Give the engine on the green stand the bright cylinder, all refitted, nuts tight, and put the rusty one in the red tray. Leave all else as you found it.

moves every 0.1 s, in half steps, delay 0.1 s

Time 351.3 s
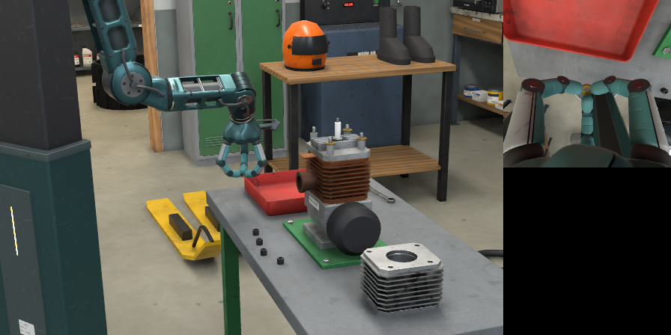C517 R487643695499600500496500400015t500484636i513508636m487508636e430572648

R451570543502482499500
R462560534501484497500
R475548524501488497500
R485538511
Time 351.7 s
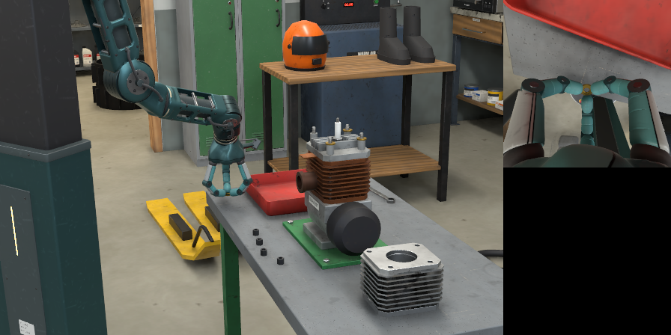C517 R478658704500600499509499400015t500484636i513508636m487508636e430571652

R495528503m503498498
R500516500t500501500i499499499m501499499
Rt500499500i501500500m499500500
Rt500498500i501501500m499501500
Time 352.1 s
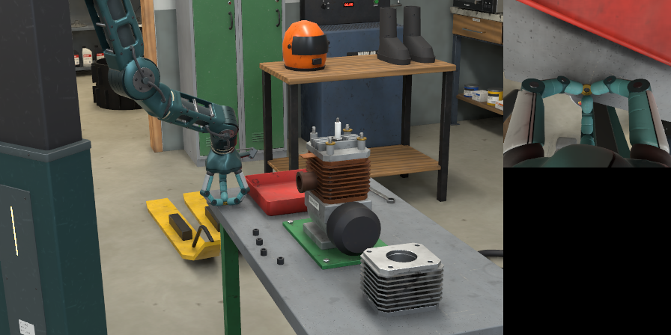C517 R477663704500600500510500401015t500484636i513508636m486508636e433571654

Rt500497500i502501500m498501500
R500500500t500493500i507504500m494504500
Ri507504500m494504500
hold
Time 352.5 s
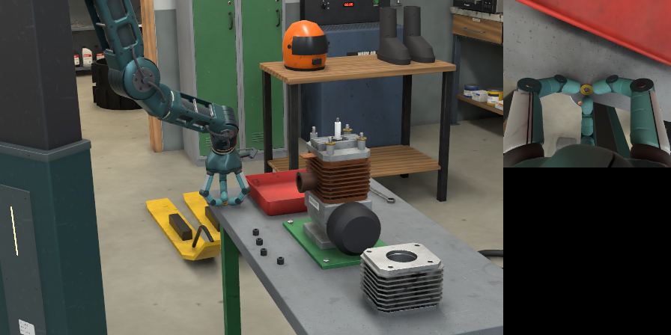C517 R477663704500600500510500400025t500478636i517510636m483510636e433571654

hold
hold
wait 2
R503480498
R509460492500502500500
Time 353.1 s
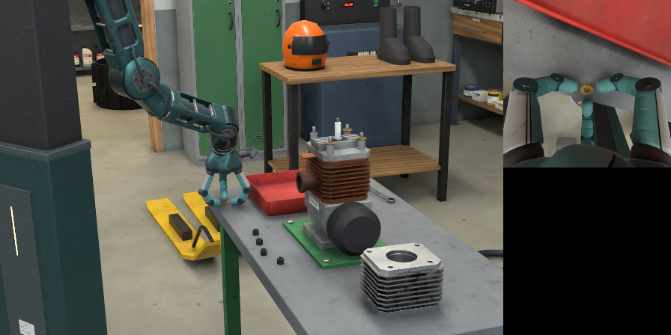C517 R477663704500600500510500400032t500476636i521512636m479512636e433571654

R526446480499508503500
R544438468498514504500
R555432459496516505500
R558432457495518503500
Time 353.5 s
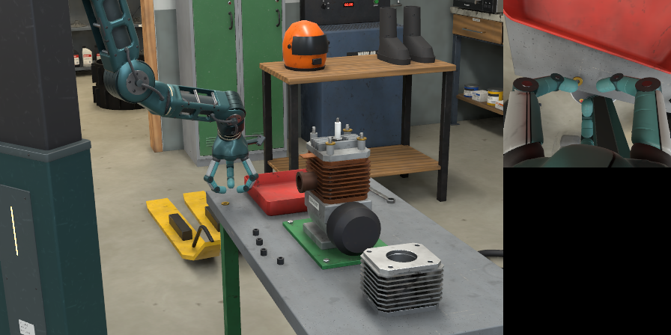C517 R483652700499600500504500400032t500476636i521512636m479512636e431571651

R562430455495518503500
R561432453497518502500
R561434453496516500500
R561434453496516500500
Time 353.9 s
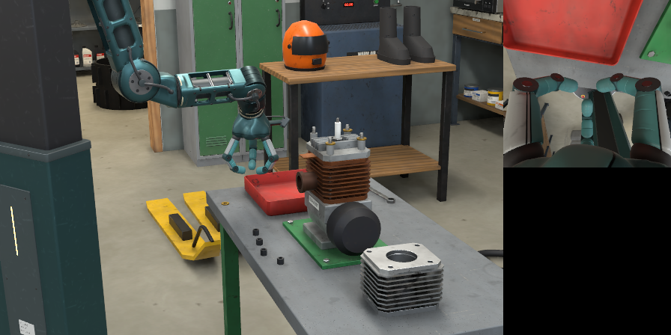C517 R496637690497600498491497400032t500476636i521512636m479512636e435571650

R562434452497518499500
R564436451497518499500
R564438451497518499500
R564438451497518499500
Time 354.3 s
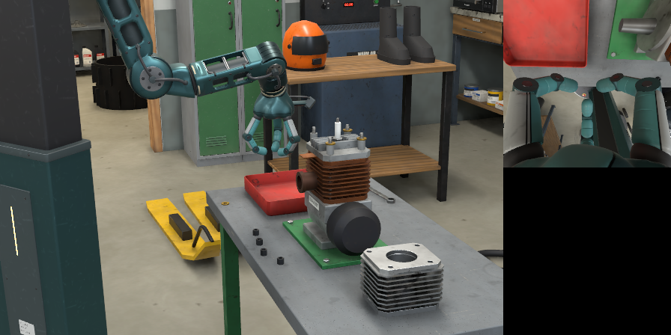C517 R509622679496600496478495403032t500476636i521512636m479512636e443568649

R563438449499518498500
R565440448499518498500
R565444448501518497500
R566446447501518497500
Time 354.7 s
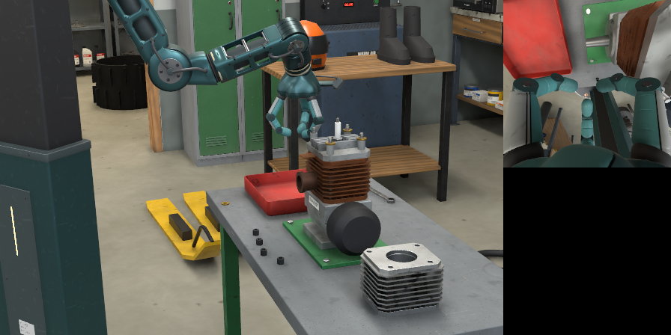C517 R523608668497600496464495407032t500476636i521512636m479512636e455564647

R571450447501520497500
R574458448501522495500
R568478453504522495500
R556498465505520497500
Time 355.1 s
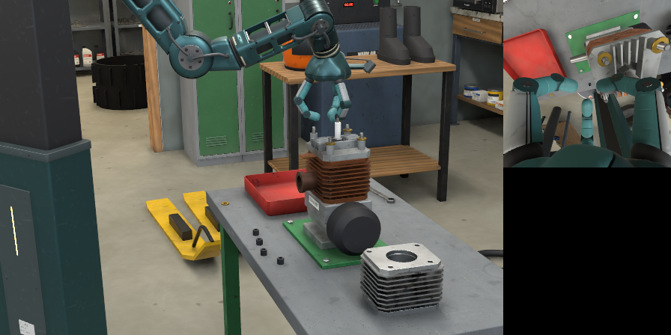C517 R539598657499600498450497413032t500476636i521512636m479512636e467557642

R535514480502512499500
R515524494499506498500
R504528500
R498526501
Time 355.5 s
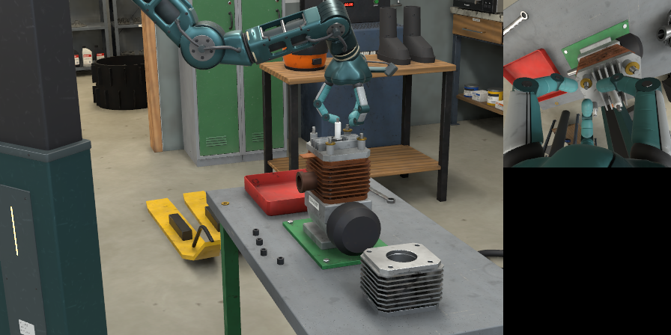C517 R548600651499600500441500419032t500476636i521512636m479512636e472552640

R498516501
hold
hold
Rt500504500i498499500m502499500
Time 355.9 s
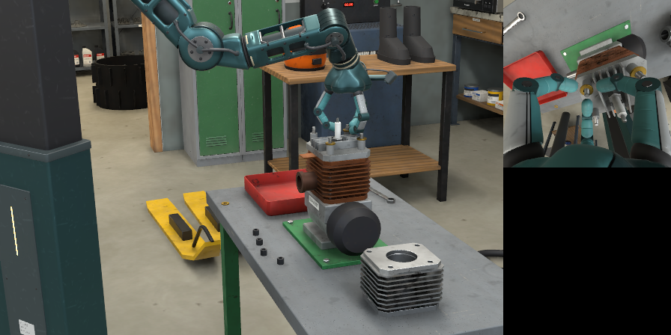C517 R548603651500600500441500419032t500476636i521512636m479512636e472553640

Rt500506500i496498500m504498500
Ri496498500
Rt500504500i496498500m504498500
Rt500503500i496498500m504498500
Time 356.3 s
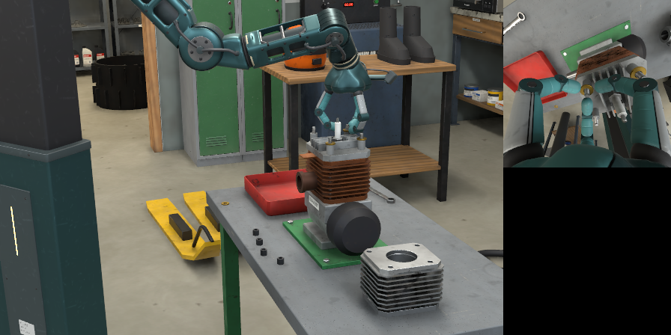C517 R548603651500600500441500419024t500481636i518510636m482510636e472553640

Rt500503500i496498500m504498500
Rt500503500i496497500m504498500
Rt500504500i496497500m504498500
Rt500500499i499499499m501499499
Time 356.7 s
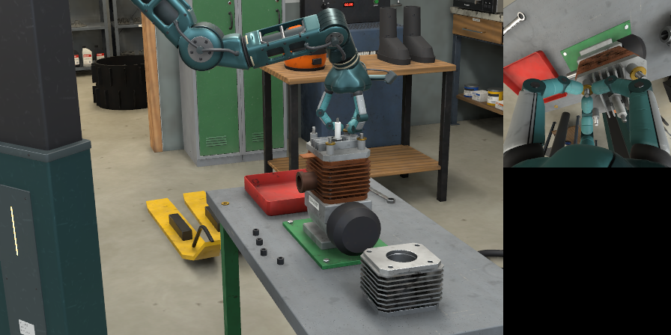C517 R548603651500600500441500419016t500484636i514508637m486508637e472553640

Rt500502498i496498497m504498497
Rt500502497i496498496m505497496
hold
hold
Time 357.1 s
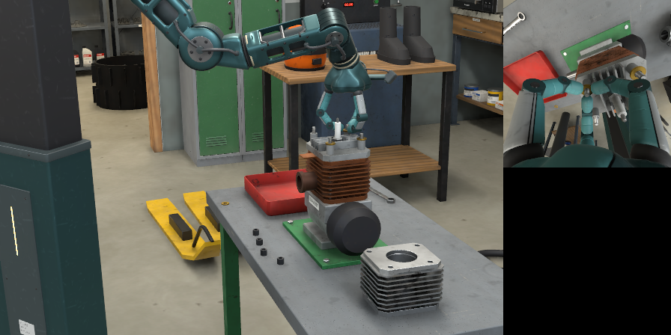C517 R548603651500600500441500419015t500484636i514508637m486508637e472553640

R500492500t500501499i497498498m503498498
R500484500
R502480499
R500480500
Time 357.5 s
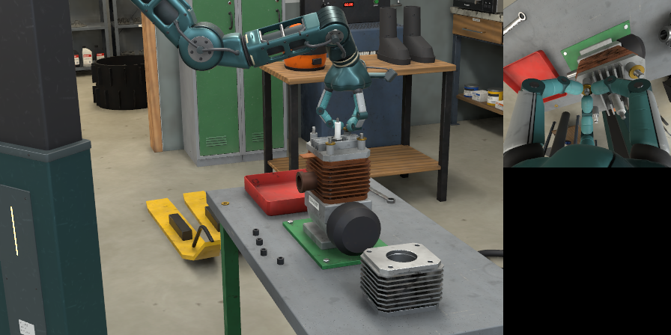C517 R548602651500600500441500419015t500484636i514508636m487508636e472553640

R498480501
R494480506500498500500
R480484517500494500500
R465492527500490500500
